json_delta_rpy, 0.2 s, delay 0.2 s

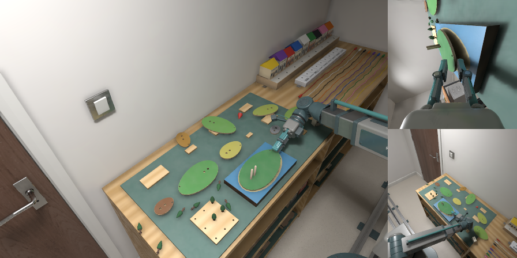R 566 30 899, -1 90 -43, 0 -43 -90, 22. Base. Camera 247 736 1696, 56 -47 -68, -69 -72 -7

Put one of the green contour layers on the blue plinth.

{"arm": {"position": {"x": 0.1, "y": 1.8, "z": -3.4}, "rotation": {"roll": -8.7, "pitch": 0.0, "yaw": 0.3}, "grip": 0.24}}
